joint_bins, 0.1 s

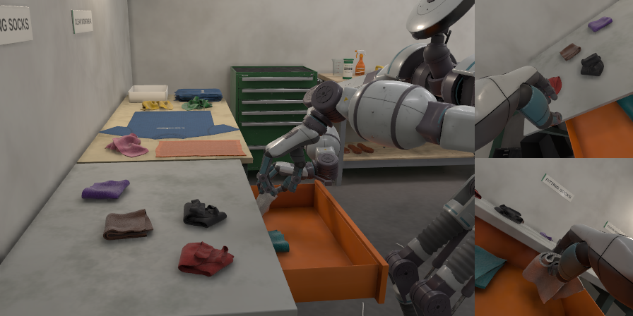R joints 88 58 -106 129 -37 -80 109, 636 -181 782, 69 0 -72, 72 -1 69, 7, tips 22 45 152, 30 72 155, 5 73 154. L joints 119 66 -88 125 56 -75 67, 684 259 975, 0 0 -100, -100 -7 0, 34, tips 21 -31 153, 30 -85 154, 6 -85 155. Torso joints 394. Base. Camera 947 1321 1394, -13 -94 -30, -99 13 1

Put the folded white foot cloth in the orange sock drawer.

128 127 129 125 131 131 128 0 128 128 128 128 128 128 128 128 128 128 128 128 128 128 128 128 72 128 128 128 128 128 128 128 128 128 128 128 128 128
